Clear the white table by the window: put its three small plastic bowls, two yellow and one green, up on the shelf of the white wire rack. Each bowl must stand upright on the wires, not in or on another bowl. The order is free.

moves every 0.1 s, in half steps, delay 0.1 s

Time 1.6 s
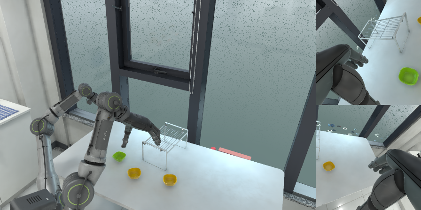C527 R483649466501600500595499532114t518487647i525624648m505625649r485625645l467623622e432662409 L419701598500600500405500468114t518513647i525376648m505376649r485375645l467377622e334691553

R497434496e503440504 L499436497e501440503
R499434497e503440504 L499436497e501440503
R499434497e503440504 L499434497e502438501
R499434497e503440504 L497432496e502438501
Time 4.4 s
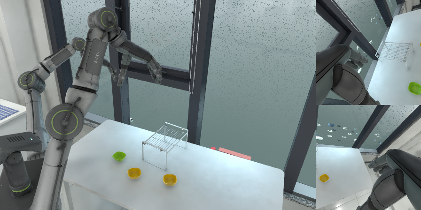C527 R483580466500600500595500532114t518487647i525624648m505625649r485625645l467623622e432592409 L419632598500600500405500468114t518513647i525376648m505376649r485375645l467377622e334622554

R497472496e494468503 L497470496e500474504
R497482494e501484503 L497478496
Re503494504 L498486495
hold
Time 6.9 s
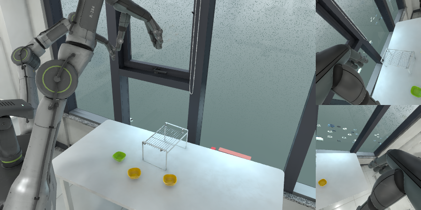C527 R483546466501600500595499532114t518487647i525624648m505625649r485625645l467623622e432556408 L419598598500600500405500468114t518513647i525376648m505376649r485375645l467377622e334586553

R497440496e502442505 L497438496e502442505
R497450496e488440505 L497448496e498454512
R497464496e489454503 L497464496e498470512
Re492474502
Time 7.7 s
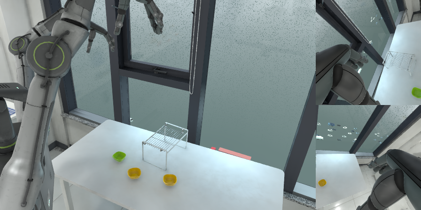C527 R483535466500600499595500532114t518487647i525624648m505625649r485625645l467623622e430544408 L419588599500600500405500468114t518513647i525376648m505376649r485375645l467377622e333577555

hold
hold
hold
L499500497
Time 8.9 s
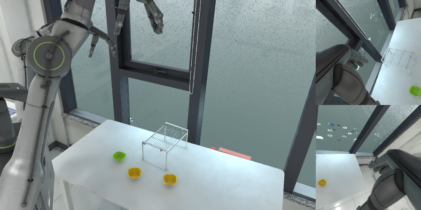C527 R483535466500600500595500532114t518487647i525624648m505625649r485625645l467623622e430544408 L421596601497600496406496465114t518513647i525376648m505376649r485375645l467377622e334582559

L518598517492490511500
L520608518492490511500
L522618514493488512500
L521628511493488512500
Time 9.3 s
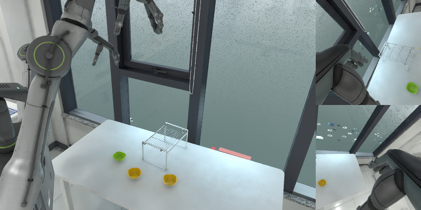C527 R483535466500600499595500532114t518487647i525624648m505625649r485625645l467623622e430544408 L424611604491599491409488461114t518513647i525376648m505376649r485375645l467377622e336590565

L519636510494488515500e517580543
L520644509494488515500e518582539
L518650505497488514500e518584539
Re506506506 L517656502499488515500e517600541
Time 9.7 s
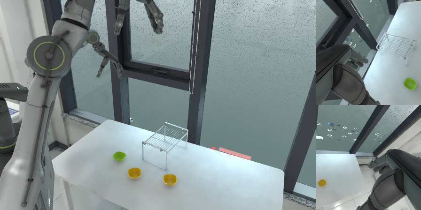C527 R483535466500600499595500532114t518487647i525624648m505625649r485625645l467623622e430544408 L428632606485598486413480456114t518513647i525376648m505376649r485375645l467377622e339602573

L514660499501488514500e518610539
L511662497503486515500
L509664491506486514500
L508662489508486511500
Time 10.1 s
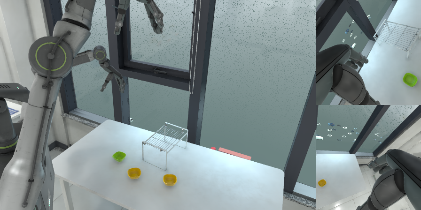C527 R483535466500600500595500532114t518487647i525624648m505625649r485625645l467623622e431545409 L430657607477596484418472450114t518513647i525376648m505376649r485375645l467377622e341617579

L509658484510486510500
L507654479511486508500
L506648472511486506500
L508642468512486502500
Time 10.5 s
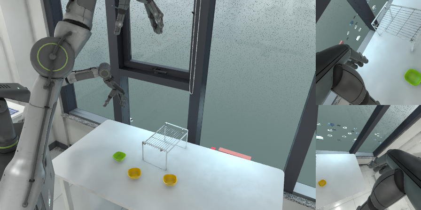C527 R483535466500600499595500532114t518487647i525624648m505625649r485625645l467623622e431545409 L431683606472595486424470442114t518513647i525376648m505375649r485375645l467377622e343636582

L508632464513486498500
L507624461514486496500
L508614456513486493500
L509604455511486492500
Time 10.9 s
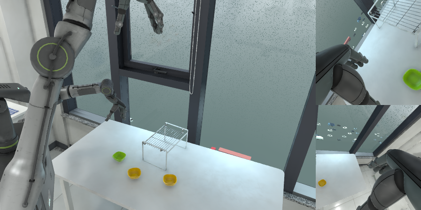C527 R483535466500600499595500532114t518487647i525624648m505625649r485625645l467623622e431545409 L433705601473596490429473435114t518513647i525376648m505375649r485375645l467377622e343655582

L509594453510486490500
L510584451509486487500
L510574451510486485500
L509564450509486484500
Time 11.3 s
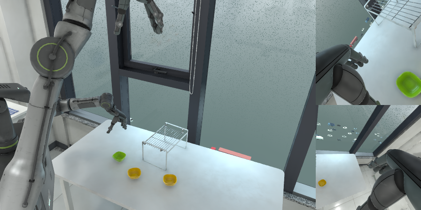C527 R483535466500600499595500532114t518487647i525624648m505625649r485625645l467623622e431545409 L435721595478597494433480428114t518513647i525376648m505375649r485375645l467377622e343673578

L508554452509486484500
L509546455506486485500
L507540458506486485500
L507532461506488485500
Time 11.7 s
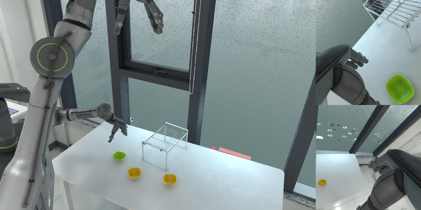C527 R483535466500600499595500532114t518487647i525624648m505625649r485625645l467623622e431545409 L437731588487599497438489422114t518513647i525376648m505375649r485375645l467377622e342687573

L506526464505488487500
L503520470504490488500
L503516474503492490500
L501512478503492490500
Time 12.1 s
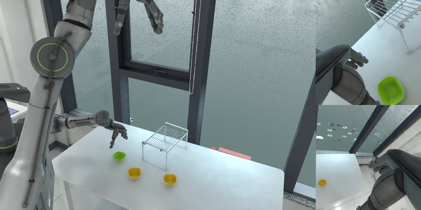C527 R483535466500600499595500532114t518487647i525624648m505625649r485625645l467623622e431545409 L438736583495600499443496418114t518513647i525376648m505375649r485375645l467377622e341697568

L501508480502494492500
L501504485501496494500
hold
hold
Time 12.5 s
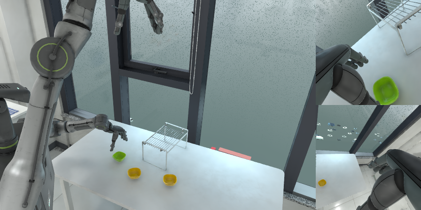C527 R483535466500600499595500532114t518487647i525624648m505625649r485625645l467623622e431545409 L439738580499600500446500416114t518513647i525376648m505375649r485375645l467377622e340702565

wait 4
L497496496
L496494495
hold
L497496496
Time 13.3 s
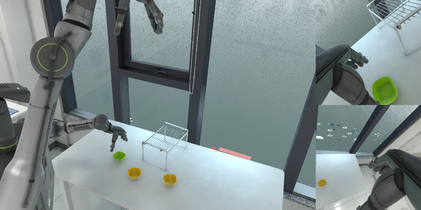C527 R483535466500600499595500532114t518487647i525624648m505625649r485625645l467623622e431545409 L439738579500600500446500416114t518513647i525376648m505375649r485375645l467377622e340702565

hold
hold
L499510497t500497501i500503501m500503500r500503500l500502501
L499526497t500495501i500505501m500505500r500505500l500503502
L497550496m500505500r500505500
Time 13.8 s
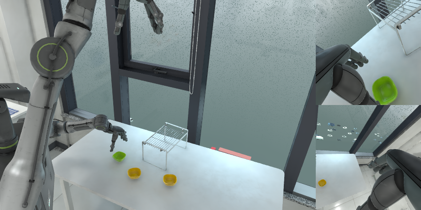C527 R483535466500600499595500532114t518487647i525624648m505625649r485625645l467623622e431545409 L439738579500600500446500416114t518511647i525378649m505377649r485377645l467378623e340703564

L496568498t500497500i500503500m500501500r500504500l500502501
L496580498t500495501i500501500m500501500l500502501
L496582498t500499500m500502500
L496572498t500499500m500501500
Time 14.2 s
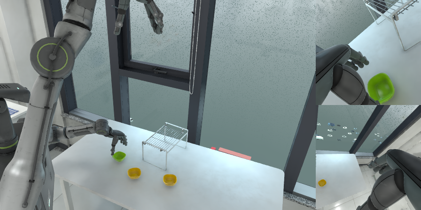C527 R483535466500600499595500532114t518487647i525624648m505625649r485625645l467623622e432545409 L439747579500600500446500416107t518506648i525382650m505380649r485382645l467383625e339710559

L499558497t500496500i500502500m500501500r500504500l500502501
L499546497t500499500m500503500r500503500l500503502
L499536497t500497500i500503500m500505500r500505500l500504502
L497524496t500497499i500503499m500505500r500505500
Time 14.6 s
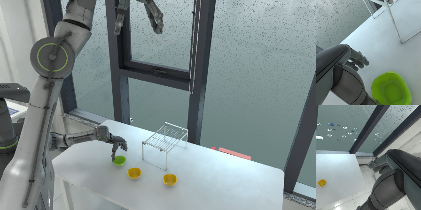C527 R483535466500600500595500532114t518487647i525624648m505625649r485625645l467623622e432545409 L439758579500600500446500416102t518503649i525384650m505382649r485385645l467385627e339717552

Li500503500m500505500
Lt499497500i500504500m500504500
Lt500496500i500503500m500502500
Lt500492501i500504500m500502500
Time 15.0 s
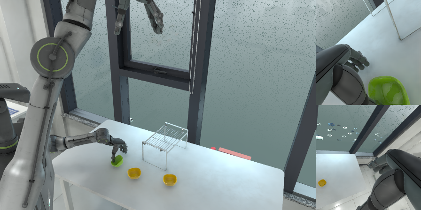C527 R483535466500600499595500532114t518487647i525624648m505625649r485625645l467623622e432545409 L438761579500600500446500416093t518499648i525388649m505389649r485389645l467388628e339720549

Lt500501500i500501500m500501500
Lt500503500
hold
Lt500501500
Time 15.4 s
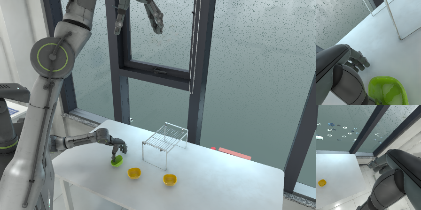C527 R483535466500600499595500532114t518487647i525624648m505625649r485625645l467623622e432545409 L438761579500600500446500416089t518497648i525391649m505390649r485389645l467388628e339720549

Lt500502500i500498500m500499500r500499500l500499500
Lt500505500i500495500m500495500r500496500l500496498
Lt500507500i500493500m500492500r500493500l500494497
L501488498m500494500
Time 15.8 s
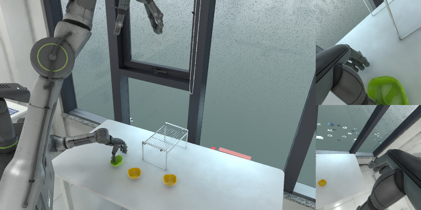C527 R483535466500600499595500532114t518487647i525624648m505625649r485625645l467623622e432545409 L438761579500600500446500416094t518500648i525388649m505389649r485388645l468388628e339720549

L499476497
L499456497
L497442496l499497499
L497432480501508498500
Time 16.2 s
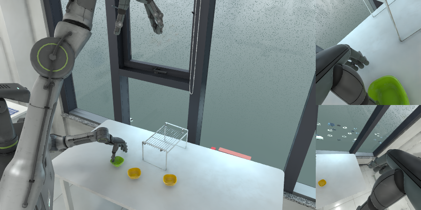C527 R483535466500600499595500532114t518487647i525624648m505625649r485625645l467623622e432545409 L438759579500600500446500416105t518506648i525383649m505383649r485383645l468385626e339718551

L492434459500518500500
L491450441500524500500
L489470433500526500500
L491492441500522500500
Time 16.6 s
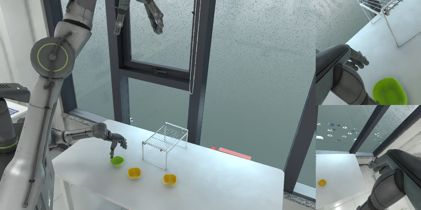C527 R483535466500600499595500532114t518487647i525624648m505625649r485625645l467623622e431545409 L438749575500600501440501420105t518506648i525383649m505383649r485382645l467382625e337712556

L493506453500518500500
hold
L497506485
hold
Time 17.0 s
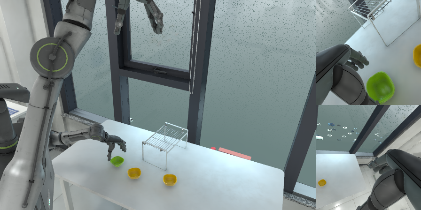C527 R483535466500600499595500532114t518487647i525624648m505625649r485625645l467623622e432545409 L437749567500600501432501426105t518506648i525383649m505383649r485382645l467382625e334714553

hold
hold
L499506497500496500500
L499516497499492502500
L501530498497488501500
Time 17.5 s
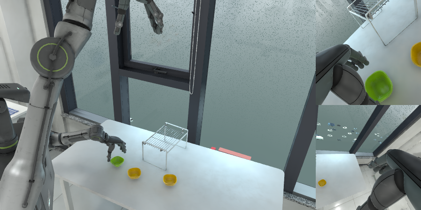C527 R483535466500600499595500532114t518487647i525624648m505625649r485625645l467623622e432545409 L437750566500600500432500426105t518506648i525383649m505383649r485382645l467382625e334715553

L500540500500488500500
L500544500500490500500
L499542497t500499500i500501500m500502500r500502500
L499538497t500496500i500504500m500505500r500505500l500502501
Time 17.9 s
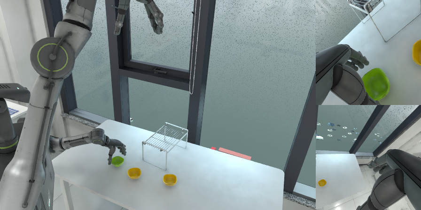C527 R483535466500600499595500532114t518487647i525624648m505625649r485625645l467623622e432545409 L437756566500600500437500423105t518506648i525383649m505383649r485383645l467382625e336720548

L499530497t500496500i500504500m500505500r500505500
L499520497t500496500i500504500m500505500r500505500l500503501
L498510499t500499500i501500500m500501500l500504502
Lt500496500i500502500m500501500
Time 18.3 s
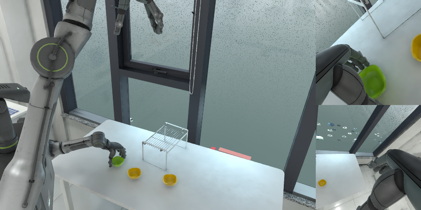C527 R483535466500600499595500532114t518487647i525624648m505625649r485625645l467623622e432545409 L437761566500600500437499422094t518501648i525388649m505389649r485389645l467386627e336724543

Lt499500500i500501500m500501500
Li500499500
Lt500496500i500502500m500502500
Lt500499500i500501500r500502500l500501501
L499498497t500497500i500504500m500505500r500505500l500504502
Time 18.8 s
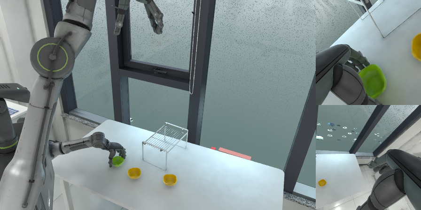C527 R483535466500600499595500532114t518487647i525624648m505625649r485625645l467623622e432545409 L437761566500600500437500422089t518497648i525390649m505391649r485390645l467388628e335724543

Lt500497500i500504500m500505500r500505500l500505502
Li500504500m500505500r500505500l500504501
Lt500497500i500504500m500505500r500505500l500505501
Lt500497500i500504500m500505500r500505500l500505500
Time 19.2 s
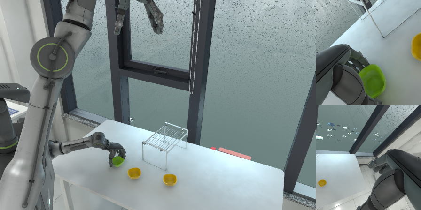C527 R483535466500600499595500532114t518487647i525624648m505625649r485625645l467623622e432545409 L437762566500600500437500422081t518494648i525395649m505397649r485397645l468395630e335725543

Lt500497500i500504500m500505500r500505500l500505500
Lt500496500i500504500m500505500r500505500l499504500
Li500504500m500505500r500505500l499505500
L499496497t500501500i500504500m500499500r500505500l500505500
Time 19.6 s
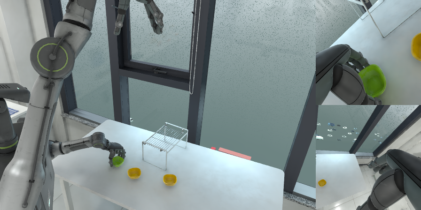C527 R483535466500600499595500532114t518487647i525624648m505625649r485625645l467623622e432545409 L437762566500600500437500422074t518492648i525399649m505402649r485403645l467401630e335725543

L499482497501498498500i500505500m500499500r500505500l500504500
L500466500t500497500i500500499m500501500r500501500l500501500
L509438505t500491500i500501500m500503500l500499500
L520416509
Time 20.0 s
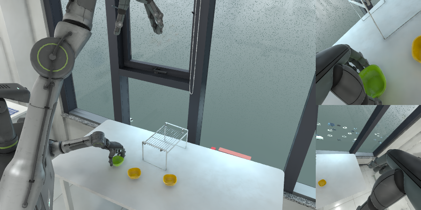C527 R483535466500600499595500532114t518487647i525624648m505625649r485625645l467623622e432545409 L437759566501600500438500422073t518493648i525401649m505402649r485407645l467405630e335724543

L541398517i500504500m500504499r500501500l500501500
L559388525i500505500l500501500
L576384532
L583382536t500493500
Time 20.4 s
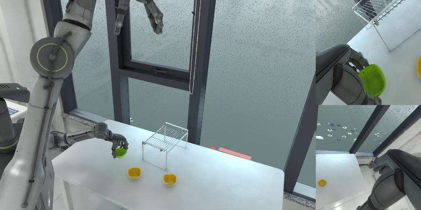C527 R483535466500600499595500532114t518487647i525624648m505625649r485625645l467623622e432545409 L445742570501600500438500421071t518491648i525401649m505402649r485407645l467405630e346714557

L587382538500498500500
L588382538502496501500
L595388540502494501500
L602398543
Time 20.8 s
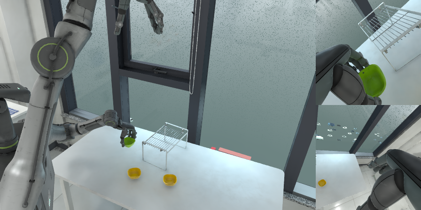C527 R483535466500600499595500532114t518487647i525624648m505625649r485625645l467623622e431545409 L459724577500600500439500420071t518491648i525401649m505402649r485407645l467405630e365706565

L613416547500494500500
L620432551501494498500
L628452553501494498500
L632468555503494499500
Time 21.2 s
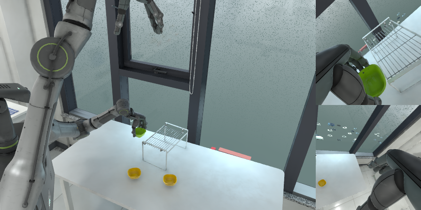C527 R483535466500600499595500532114t518487647i525624648m505625649r485625645l467623622e431545409 L475714584500600499442499419071t518491648i525401649m505402649r485407645l467405630e382703566

L633482556503494499500
L632494555503494499500
L618510550504494497500
L600524542
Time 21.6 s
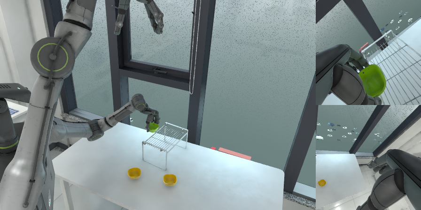C527 R483535466500600499595500532114t518487647i525624648m505625649r485625645l467623622e431545409 L496711593499600499444499417071t518491648i525401649m505402649r485407645l467405630e405700561

L568536530504496497500
L541538517
L517530507
hold
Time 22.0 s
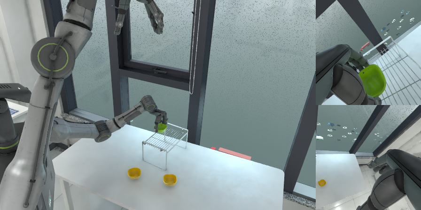C527 R483535466500600499595500532114t518487647i525624648m505625649r485625645l467623622e431545409 L507716598500600499446499416071t518491648i525401649m505402649r485407645l467405630e417698556

hold
hold
hold
L500512496
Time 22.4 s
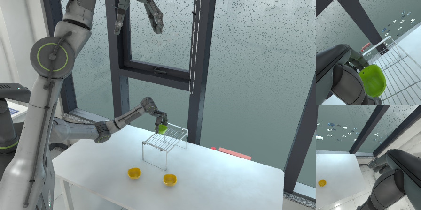C527 R483535466500600499595500532114t518487647i525624648m505625649r485625645l467623622e431545409 L507718598500600500446500416071t518491648i525401649m505402649r485407645l467405630e417699555

L501526494
L501538494
L501542494
L500538496
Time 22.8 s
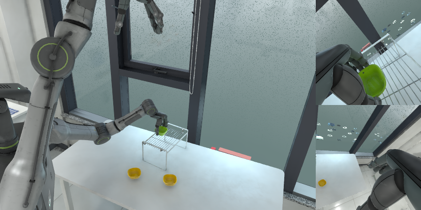C527 R483535466500600499595500532114t518487647i525624648m505625649r485625645l467623622e431545409 L508722598500600500446500416071t518491648i525401649m505402649r485407645l467405630e416701554

L499530497t500495500i500503500m500502500
L499518497502500501500t500498500i500501500m500501500
L499508497t500501500i500499500m500499500r500499500
Ll500499500
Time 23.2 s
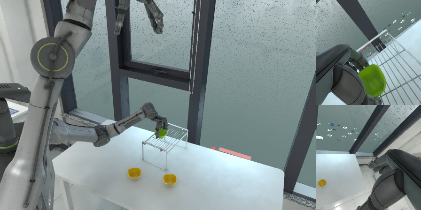C527 R483535466500600499595500532114t518487647i525624648m505625649r485625645l467623622e431545409 L508727598500600500446500416072t518492648i525401649m505402649r485407645l467405630e416703552

Lt500501500i500499500m500499500r500498500l500498500
Lt500501500i500499500m500499500r500498500l500498500
Lt500503500i500497500m500497500r500496500l500496500
Lt500506500i500492500m500491500r500492500l500491500
Lt500509500i500490500m500489500r500486500l500490499
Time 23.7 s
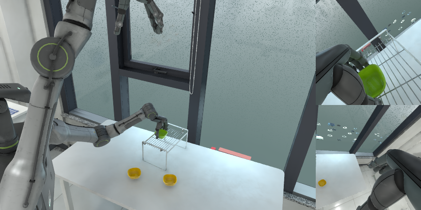C527 R483535466500600499595500532114t518487647i525624648m505625649r485625645l467623622e431545409 L508727598500600501446500416076t518494648i525399649m505400649r485404645l467402630e416703552

Lt500506500i500492500m500491500r500487500l500491498
Lt500502500l500494498
Lt500499500l500495498
Lr500499500
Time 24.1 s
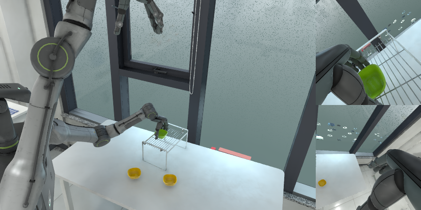C527 R483535466500600499595500532114t518487647i525624648m505625649r485625645l467623622e431545409 L508727598500600501446500416095t518501648i525389649m505389649r485389645l467390628e416703552

L497494496
L497480496
L495462497498502499500
L496434495498504499500
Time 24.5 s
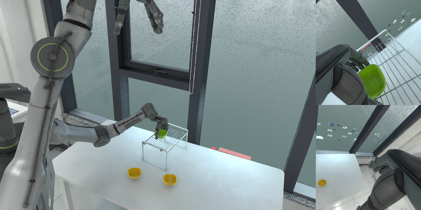C527 R483535466500600499595500532114t518487647i525624648m505625649r485625645l467623622e431545409 L508726598500600501446500416094t518500648i525388649m505388649r485388645l467387627e416703553

L490414490498508499500t500502500i500498500m500498500r500497500l500499500
L475406466500518500500t500505500i500494500m500495500r500494500l500496499
L456412438500528500500i500495500m500495500l499496498
L436440409499536502500
